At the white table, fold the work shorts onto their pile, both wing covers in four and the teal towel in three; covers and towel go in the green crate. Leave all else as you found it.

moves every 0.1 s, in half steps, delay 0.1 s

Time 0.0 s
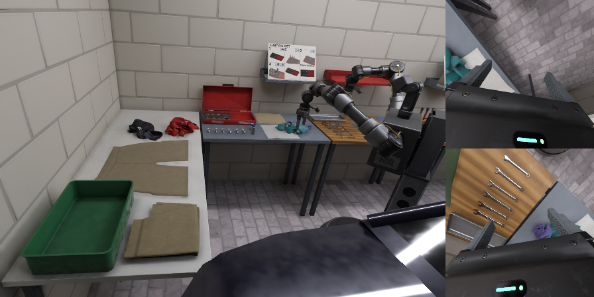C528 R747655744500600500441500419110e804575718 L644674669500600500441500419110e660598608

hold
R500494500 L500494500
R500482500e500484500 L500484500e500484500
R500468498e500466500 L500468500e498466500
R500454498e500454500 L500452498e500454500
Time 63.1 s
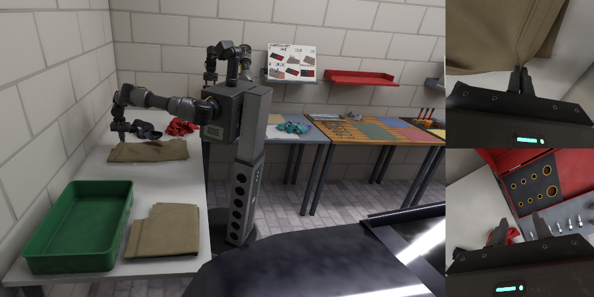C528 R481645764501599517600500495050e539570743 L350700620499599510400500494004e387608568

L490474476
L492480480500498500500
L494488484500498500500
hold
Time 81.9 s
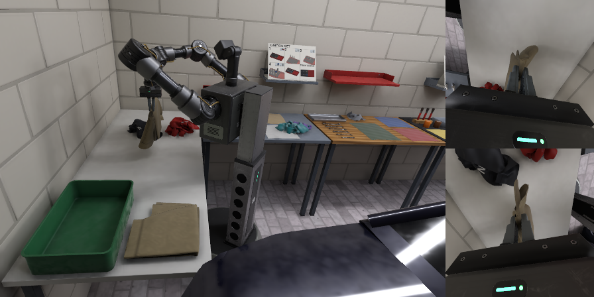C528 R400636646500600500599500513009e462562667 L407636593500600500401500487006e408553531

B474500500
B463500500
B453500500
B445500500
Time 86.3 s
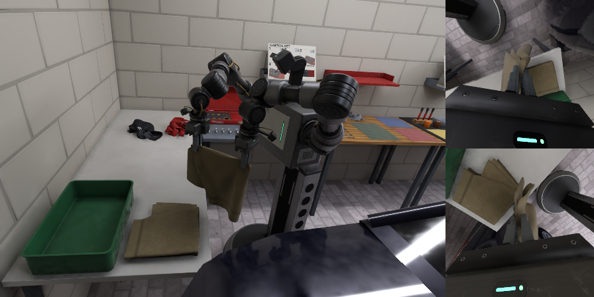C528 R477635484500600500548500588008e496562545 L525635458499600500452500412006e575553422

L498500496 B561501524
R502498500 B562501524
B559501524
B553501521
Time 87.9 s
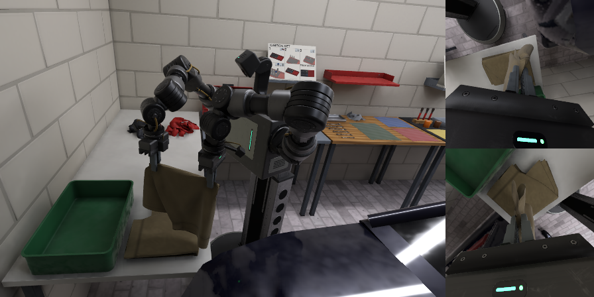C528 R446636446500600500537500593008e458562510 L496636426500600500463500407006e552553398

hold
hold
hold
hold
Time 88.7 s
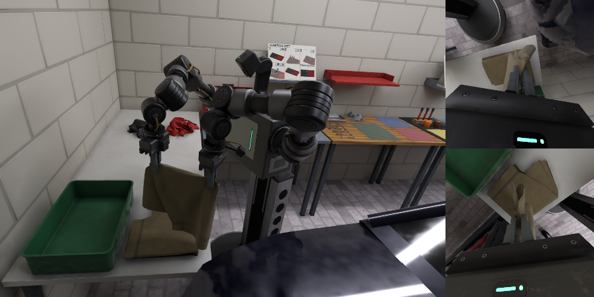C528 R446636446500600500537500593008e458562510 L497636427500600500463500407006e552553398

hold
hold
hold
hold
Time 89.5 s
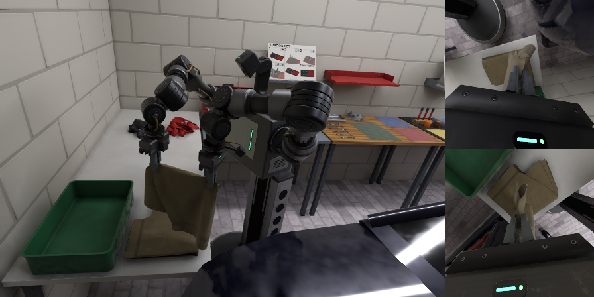C528 R446636446500600500537500593008e458562510 L497636426500600500463500407006e552553398

hold
hold
hold
hold
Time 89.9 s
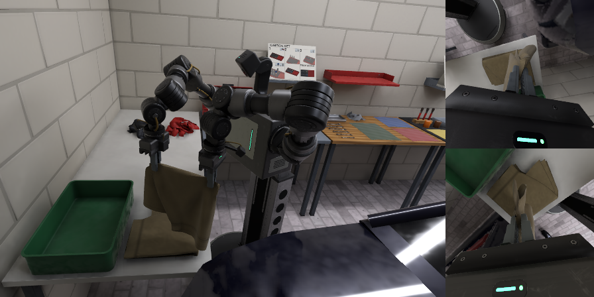C528 R446636446500600500537500593008e458562510 L497636426500600500463500407006e552553398

hold
hold
hold
hold
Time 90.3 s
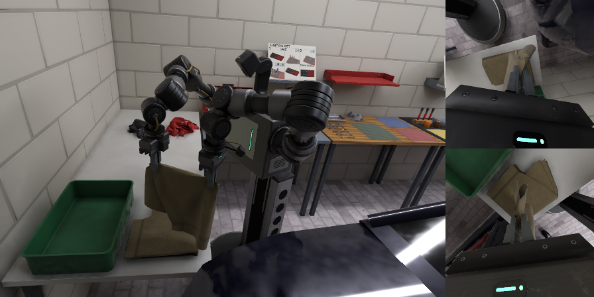C528 R446636446500600500537500593008e458562510 L497636426500600500463500407006e552553398

hold
hold
hold
hold
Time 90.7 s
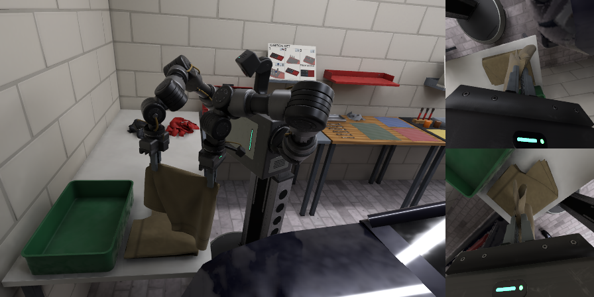C528 R446636446500600500537500593008e458562510 L497636426500600500463500407006e552553398

hold
hold
hold
hold
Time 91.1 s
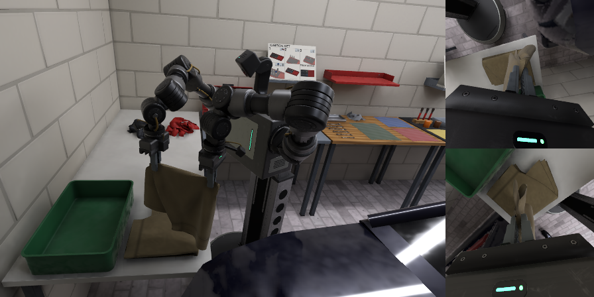C528 R446636446500600500537500593008e458562510 L497636426500600500463500407006e552553398

hold
hold
R496500506500504500500 L494500498500504500500
R492498510500508500500 L486500496498508500500
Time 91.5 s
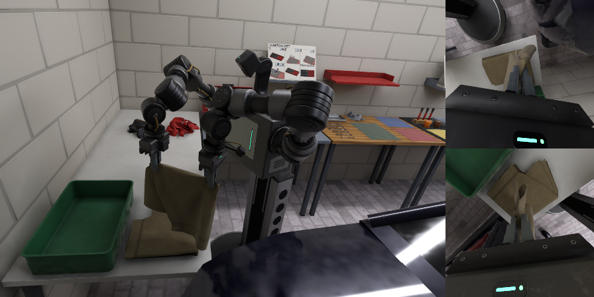C528 R446636446500600500537500593008e458562510 L497636426500600500463500407006e552553398

R486498516498512500500 L476498492498512500500
R482498522498516502500e478490524 L468498490498516502500
R478498526498522502500e480486530 L458498490498520502500
R476498528498526502500e476490532 L452500488496526502500
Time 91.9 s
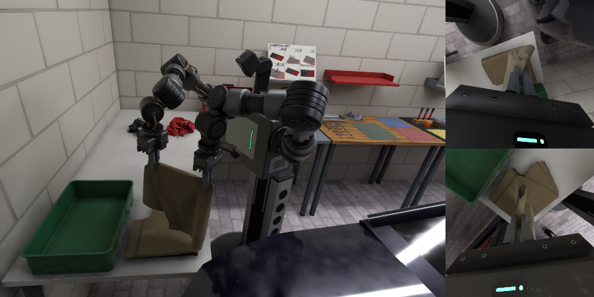C528 R444636449500600499545501589008e454561513 L492636425499600499455499411006e548553399

R474498530498528502500e470494534 L444500486496530502500
R472498534498532502500e468496534 L438498486496532502500
R474500534498532502500e472494534 L434498488496532502500
R476502532498530502500e480490532 L436500490498530502500
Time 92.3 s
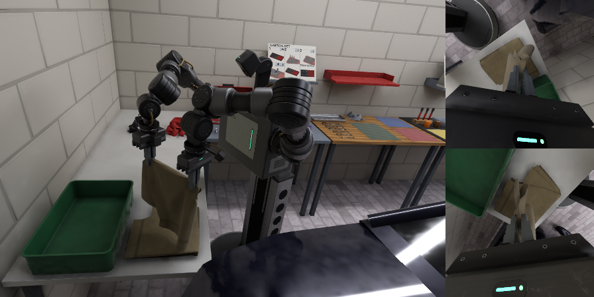C528 R438635455498600498563503578008e448559520 L480636421498600498437497422006e540553403

R478500528498530502500e482492530 L434500490498530504500
R480502526498530502500e482498526 L436502490498530504500
R480502526498530502500 L434504490498530504500
R480504524498530502500 L434504492496530504500
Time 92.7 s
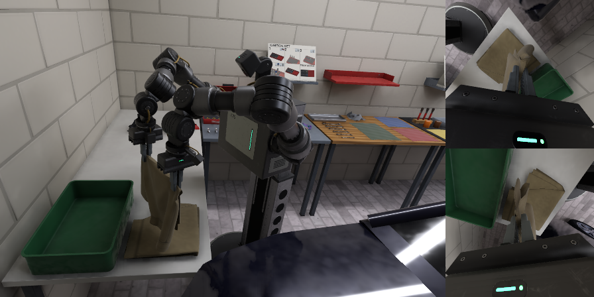C528 R433636461496600497578505562008e444558526 L467636419496600497422495438006e530554408

R478504522498530504500 L432504494496530504500
R478506522500528504500e492498514 L434504496498528504500
R478506520500526504500e498492514 L434506498498526506500
R478508516498524504500e496494512 L436508498498524506500
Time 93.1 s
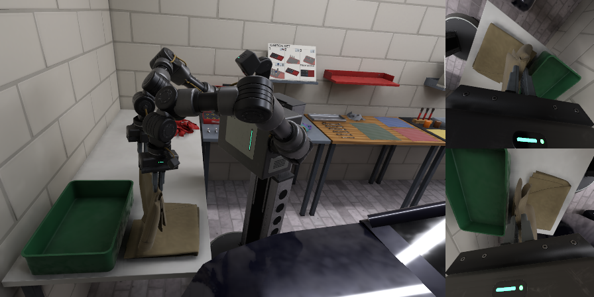C528 R428637466493600497589508544008e440558530 L452637417494600497410493456006e520556415

R480510514498524504500 L434510500498524506500
R480512514498524504500 L436514502498524506500e454532524
R482518512500524504500 L442520502498524506500
R488522510500520504500 L452522500498520504500
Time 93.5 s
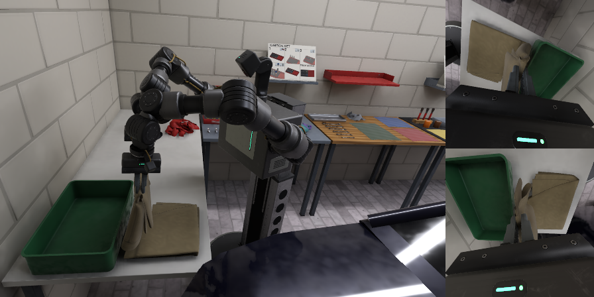C528 R424640469489599497596511527008e438559533 L438640417490599497404489473006e510562421

R494524506500516504500 L464524500498516504500e468534510
R496522504500512502500 L474524500498512504500
R498518504500510502500 L482520500500508502500
R498514502 L486512500500506502500
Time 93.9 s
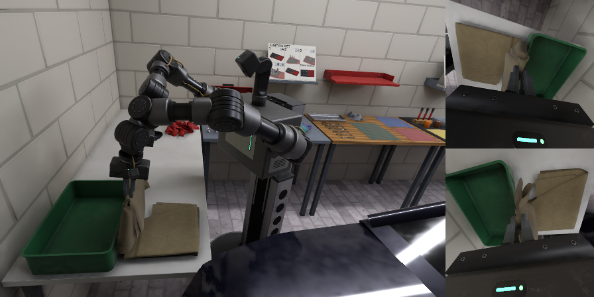C528 R422645470487599498598513515008e436562532 L430645417487599498402487485006e503569423

L494506502
R500502502500502500500
hold
R502498500
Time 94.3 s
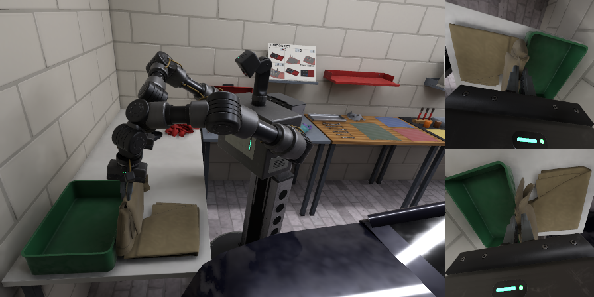C528 R421647471486599499598514513008e435563532 L428647417486599498402486487006e502570423

L500498500
hold
hold
hold
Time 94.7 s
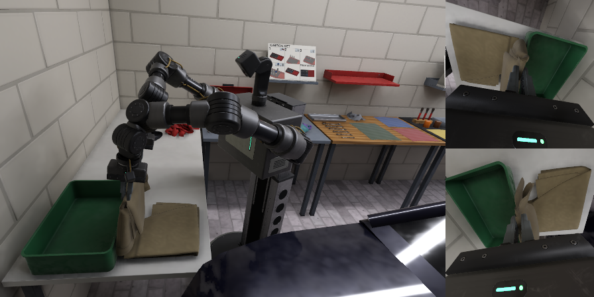C528 R421647471486599499598514512008e435563532 L428647417486599498402486487006e502570423

L500498500500502500500
hold
R502498502
L502500500
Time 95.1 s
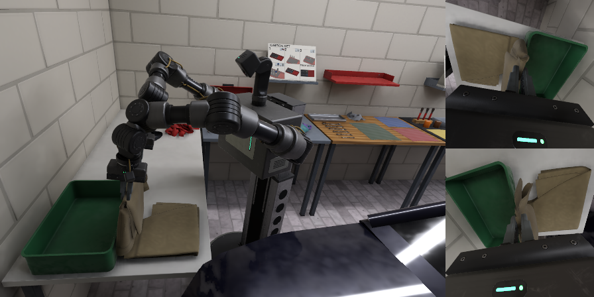C528 R421647471486599499598514512008e435563532 L428647417486599498402486488006e501570424

hold
R500498500
hold
hold
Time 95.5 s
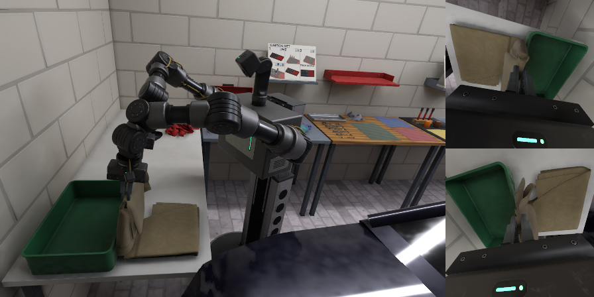C528 R421647471486599499598514512008e435563532 L428647417486599498402486488006e502570423

hold
hold
hold
hold
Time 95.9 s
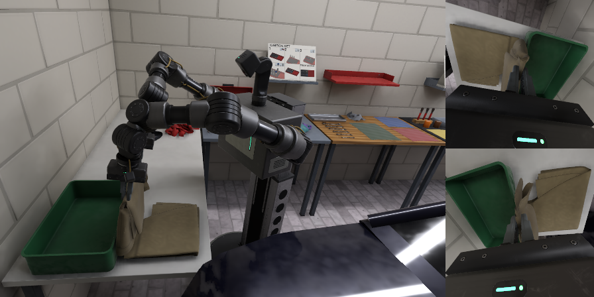C528 R421647471486599499598514512008e435563532 L428647417486599498402486488006e502570423

hold
hold
hold
hold
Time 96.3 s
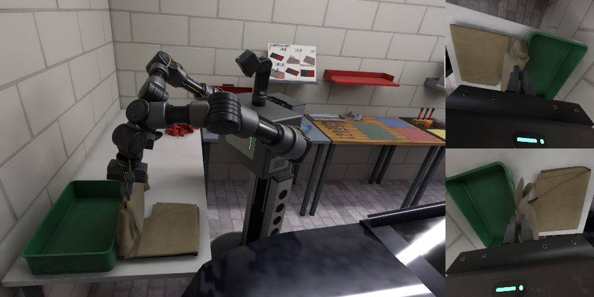C528 R421647471486599499598514512008e435563532 L428647417486599498402486488006e502570423

hold
R504504502 L504504500
R508510502498500502500 L508512500500500502500
R512518502498500504500 L512518502500500504500
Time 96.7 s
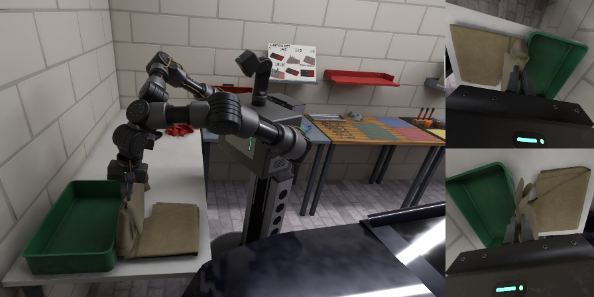C528 R422647471486599499598514512008e435563532 L428648417486599498402486488006e502570423

R516524502500500506500 L516522502498500506500
R522530502500500506500 L522528502498500508500
R528532502500502506500 L526532502500502508500
R530532504500502506500 L530532502500502506500
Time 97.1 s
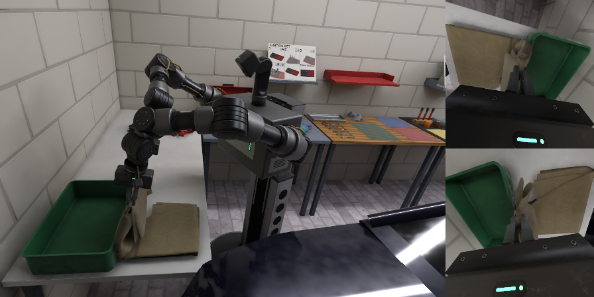C528 R425653471482598498598518512008e434565532 L432653417482598497403481488006e506571416

R530532504500500508500 L530532502500500506500
R530532504498500508500 L530532504500500506500
R530532504498500506500 L530532504500500506500
R530532504500500504500 L528532504498500506500
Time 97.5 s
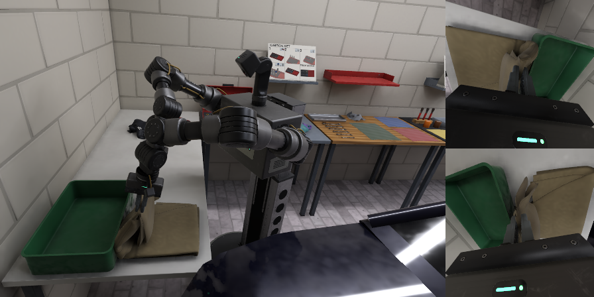C528 R432660472477597497596523512008e434568529 L438660418477597497403477488006e512574407

R530532504500500504500e508510480 L530532504498500506500
R528532504500500504500e510508478 L530532502500502506500
R528532504500500504500 L530532502
R528534504500500506500 L528534502500500504500
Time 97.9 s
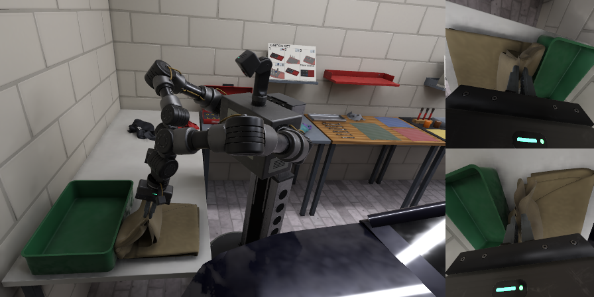C528 R438667473474596497596526512008e435570525 L444667419473596497404473489006e516577401

R528534504 L528534502500500504500
R526530504500502504500 L526530502500500504500e512512484
R522524502 L522524502500500504500
R516518502498500504500 L516518502498500504500
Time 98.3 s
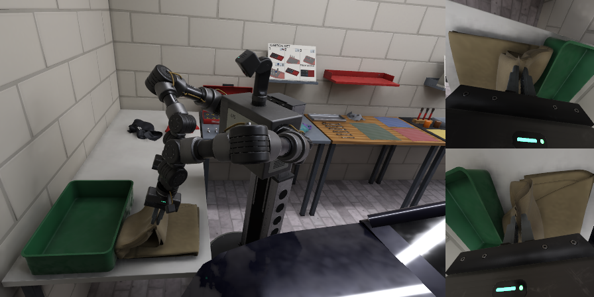C528 R443674473471596497595530512008e437574520 L450674419471596497405471488006e519580397

R512514502 L512514502
R506506502
hold
hold
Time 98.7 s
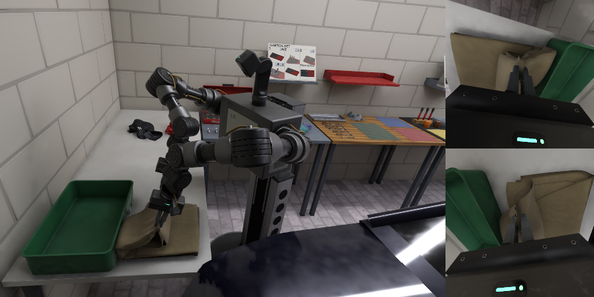C528 R445677474469595496594531512008e438576517 L452677420470595496406469488006e520582395

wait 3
R502500500 L502500500
R506504502 L506504500500500502500
R512508502 L512508502
R520512502 L520512502500500504500
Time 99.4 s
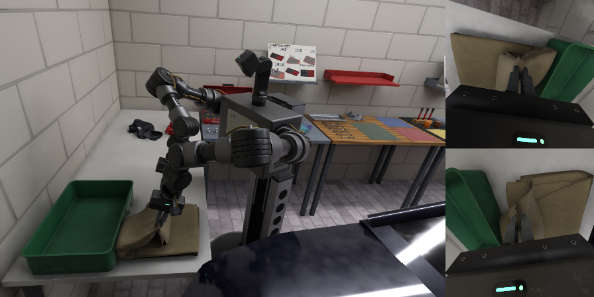C528 R446677474469595496594531512008e438576517 L452677420469595496406469488006e521582395

R526516504 L526516502
R532520504 L532520504500502504500
R536524504 L536524504498502506500
R536526504 L536526504498500506500
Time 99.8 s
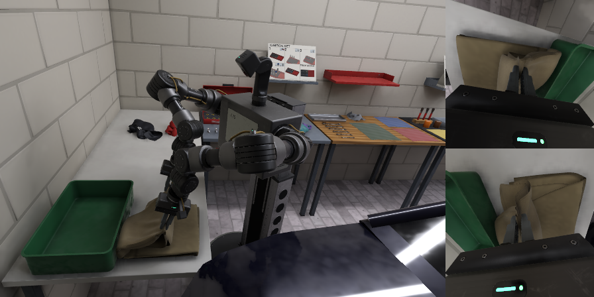C528 R451680474469595496594531512008e440579514 L458681420467594496406467488006e524584392

R536526504 L536526504500500506500
R536528506 L536528504500500506500
R534528504 L534528502500500506500
R534528504 L534528504500500506500
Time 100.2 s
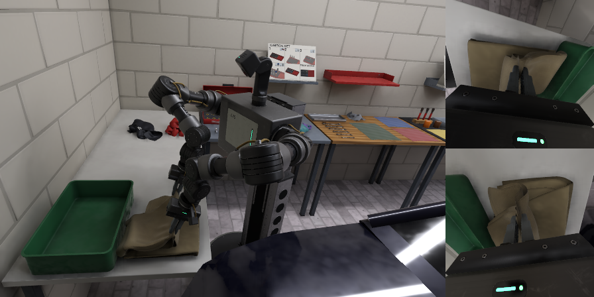C528 R459686475469595496594531512008e443583508 L465686421463593495408463489006e528589388

R534530504e522518472 L534530504498500506500e522542478
R534530504 L534530504498500508500
R534530504 L534530502500500508500
R532532504 L532530502500500506500
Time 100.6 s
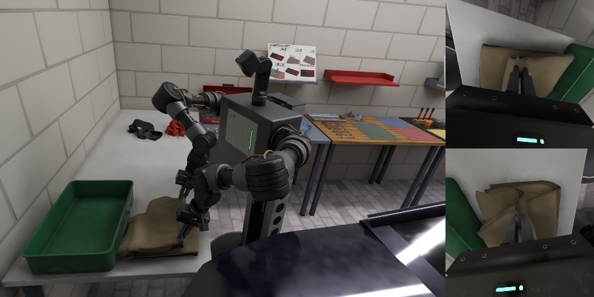C528 R466693476469595496594531512008e447588503 L472693422459591495410458489006e532597383

R530532504 L532532504498500504500
R528528504 L526528504498500504500
R524524502 L524526502500502504500
R518518502 L518520502500500504500
